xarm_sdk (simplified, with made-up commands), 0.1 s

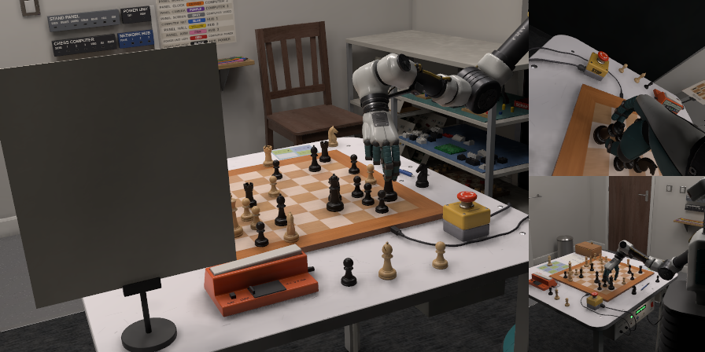R 565 -303 81, 0 1 -100, 62 79 0, 35, tips 15 22 124, 23 72 125, 7 72 125, -10 40 61, -22 41 55. Base. Camera 1660 635 591, -58 -74 -33, -77 63 -7
arm.set_servo_cartesian([565.3, -303.4, 81.2, 179.8, -0.3, 141.8])
arm.set_gripper_position(314)
arm.move_thumb(15.4, 21.8, 123.8)
arm.move_index(23.5, 72.3, 125.2)
arm.move_middle(6.7, 72.2, 124.9)
arm.move_ring(-9.9, 39.7, 61.0)
arm.move_little(-21.7, 41.1, 55.2)
base.move(0.0, 0.0, 0.0)

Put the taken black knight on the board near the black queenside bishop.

arm.set_servo_cartesian([565.6, -303.4, 89.5, 179.8, -0.2, 141.8])
arm.set_gripper_position(344)
arm.move_thumb(15.4, 19.9, 123.7)
arm.move_index(23.6, 73.6, 125.0)
arm.move_middle(6.7, 73.7, 125.0)
arm.move_ring(-10.0, 38.9, 62.9)
arm.move_little(-20.7, 39.1, 58.2)
